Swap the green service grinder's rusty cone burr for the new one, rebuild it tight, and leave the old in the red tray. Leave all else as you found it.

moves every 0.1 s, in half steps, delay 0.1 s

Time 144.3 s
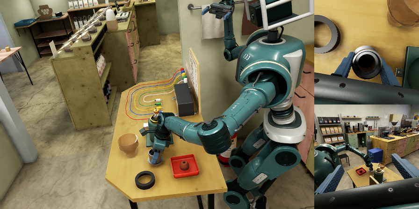C531 R563571578448506415416479550110e600642623 L471691458464593503509500600055e528620393

L502412516500510500500e502468493
L504398530500514500500
L506394544500516500500
L508400558500518500500
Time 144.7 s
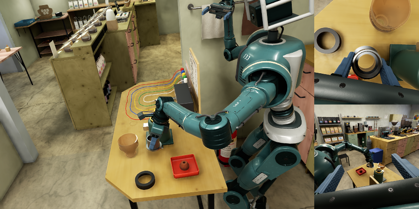C531 R564571578448506415416479550110e600642623 L472673462464593506517500599055e528615393

L510404568500520500500
L511412578500522500500
L511420586500522500500
L511432594500518500500e456468568
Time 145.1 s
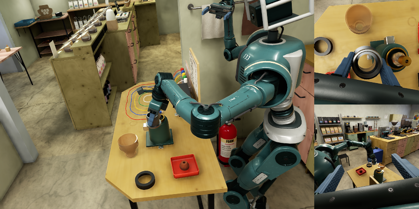C531 R563571578448506415416479550110e600642623 L475651480466593512534500594055e520608403

L514448596500516500500e459472571
L513478584500514500500e468482565
L508508568502510501500
L505534540502506501500
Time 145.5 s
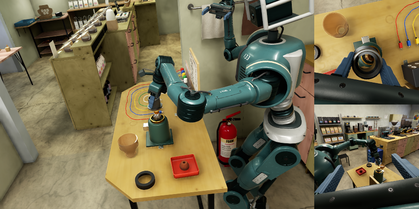C531 R564571578448506415416479550110e600642623 L477645497467593515543501590055e513604415

L502552516
L501550504
L501538502
L500522500
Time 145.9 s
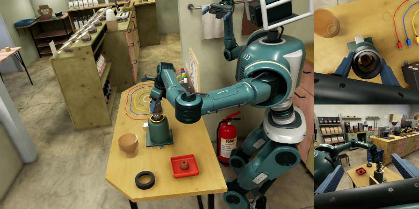C531 R563571578448506415416479550110e600642623 L477656501467593516544500590055e511608418

hold
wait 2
L500500500
L500502500
L500506500
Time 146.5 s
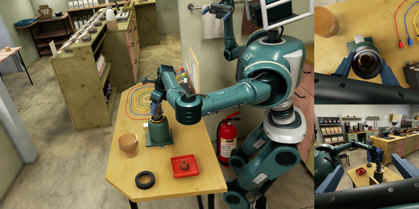C531 R563571578448506415416479550110e600642623 L477657501467593516544500590055e511609418

L500510500
L500510500
L500510500
L500510500
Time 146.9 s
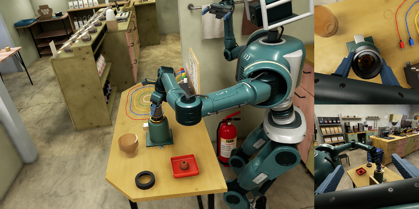C531 R563571578448506415416479550110e600642623 L477659501467593516544500590055e511610418

L502510499
L502510499
L500510500
L500510500
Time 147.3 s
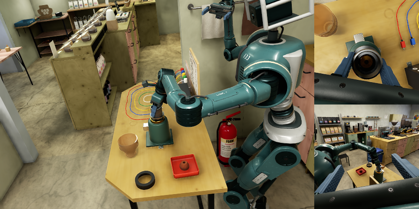C531 R563571578448506415416479550110e600642623 L477661501467593516544500590055e511611418

L500510500
L500510500
L500510500
L500510500
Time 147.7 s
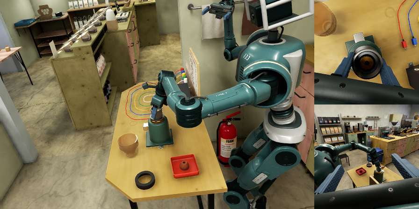C531 R563571578448506415416479550110e600642623 L477663501467593516544500590055e511612418

L500510500
L500512500
L500500500
hold
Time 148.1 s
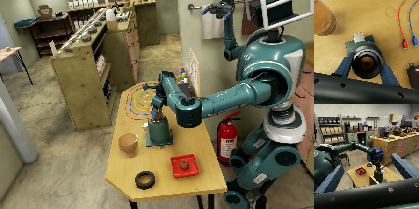C531 R564571578448506415416479550110e600642623 L477664501467593516544500590055e511612418

hold
hold
hold
hold
L500500500500500500540
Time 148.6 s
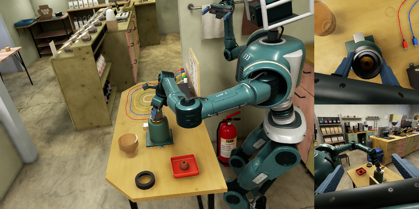C531 R563571578448506415416479550110e600642623 L477664501467593516544500590055e511612418

L500500500500500500540
L500500500500502500540
L500500500500502500534
L500500500500500500500
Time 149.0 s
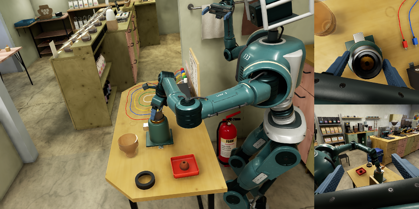C531 R564571578448506415416479550110e600642623 L477664501467593516545500589079e511612418

hold
hold
hold
L500496500
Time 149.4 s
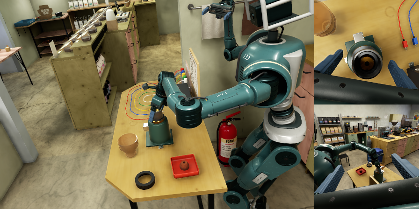C531 R563571578448506415416479550110e600642623 L477664501467593516545500589104e511612418

L500480500
L500460500500498500500
L499438498501494498500
L499428488503490495500
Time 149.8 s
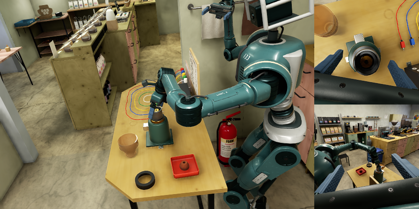C531 R563571578448506415416479550110e600642623 L477658501467593516544500590104e511611418

L492442465504480493500
L486470440508468490500
L479502415510454485500
L476528397511440480500
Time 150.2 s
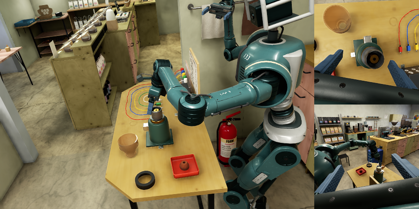C531 R564571578448506415416479550110e600642623 L475649488471595514521492597104e515608410

L475544393513428478500e536516440
L475552395512422476500e534514451
L478560398510418476500e530514459
L479566400506414478500
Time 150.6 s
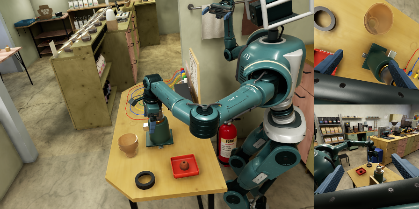C531 R564571578448506415416479550110e600642622 L470658468480598510470484594104e521610401

L479568402505414480500
L480570404503416481500
L479574406499422482500
L480576412498428484500
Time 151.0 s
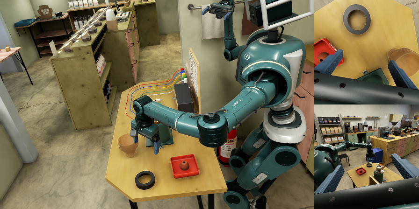C531 R564571578448506415416479550110e600642623 L465673447492600505418490556104e526614395

L483576422497438488500
L486568435496452493500
L491556459496470495500
L496540478498484499500
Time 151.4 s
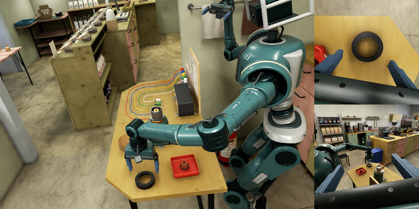C531 R563571578448506415416479550110e600642623 L462689431499600501401499516104e527618395

L498520492498492501500
hold
hold
hold
hold
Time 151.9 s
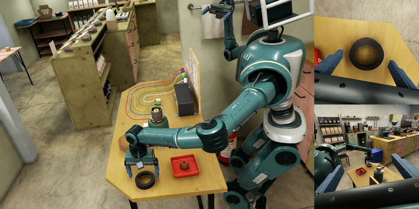C531 R563571578448506415416479550110e600642623 L461693429500600500401500511104e527620395

L500514500
L501530502
L501536502
L500532500
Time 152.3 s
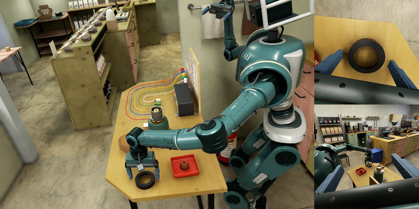C531 R563571578448506415416479550110e600642623 L462697430500600500401500511104e526621396

L500520500
hold
hold
hold
L498498501500502500460
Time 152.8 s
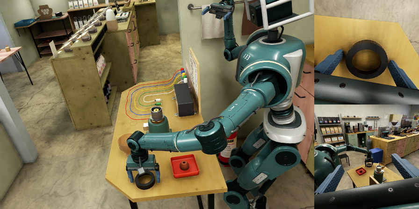C531 R564571578448506415416479550110e600642623 L462700430500600500401500511104e526623397

L498498501500502500460
L500500500500500500460
L500500500500500500460
L500500500500500500460
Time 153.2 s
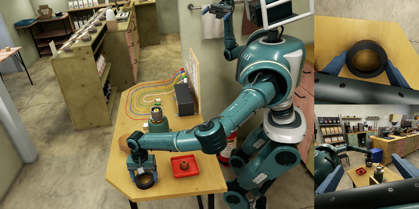C531 R564571578448506415416479550110e600642623 L461700430500600500401500512083e526623397

L500500500500500500490
L500490500500500500490
L501474502500500500490
L504450514500498500500
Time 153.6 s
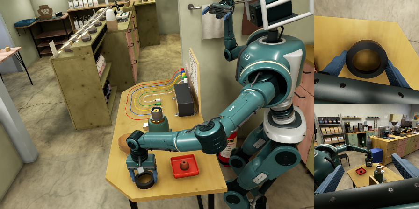C531 R563571578448506415416479550110e600642623 L461698430500600500401500512083e526622396

L508428531e497470497
L512416551500498500500
L517414568
L520416580501496498500
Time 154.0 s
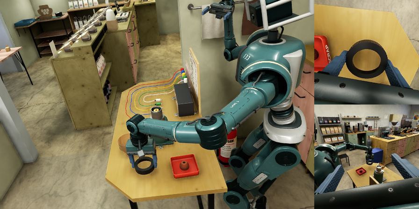C531 R564571578448506415416479550110e600642623 L463683438499600500401499510083e526617396

L521418583501496498500
L520422588500496500500
L523428591500496500500
L523432593500496500500
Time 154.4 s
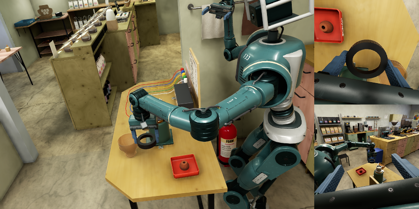C531 R563571578448506415416479550110e600642623 L469663459500600500400500507083e519612403

L522434596500496500500
L523438599502496499500
L526444601502496499500
L526456601e471474570
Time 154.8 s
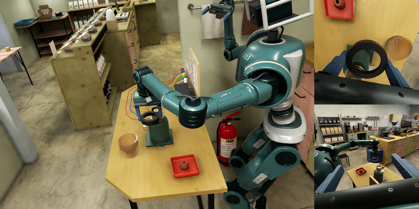C531 R563571578448506415416479550110e600642623 L473651477500600500400500504083e514608413

L526472601500498500500e474476578
L521498585500498500500
L514526560500498500500
L507542533
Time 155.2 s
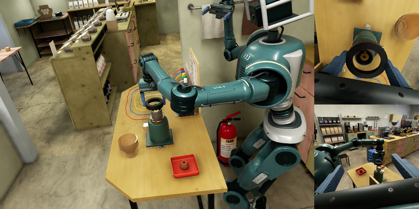C531 R564571578448506415416479550110e600642623 L478647497500600500400500503083e508604428

L503544512
L501532502
hold
L500504500
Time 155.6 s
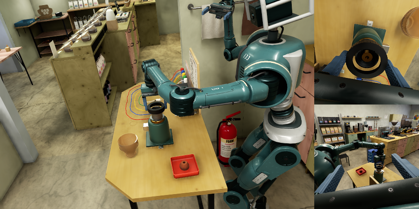C531 R563571578448506415416479550110e600642623 L479656500500600500400500502083e507608431

hold
hold
hold
L498502499500498500500
L498506499
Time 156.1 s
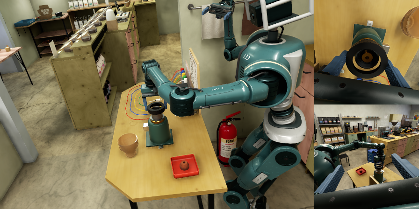C531 R563571578448506415416479550110e600642623 L479656500500600500400500502083e507608431

L498510501
L500510500
L500510500
L500510500
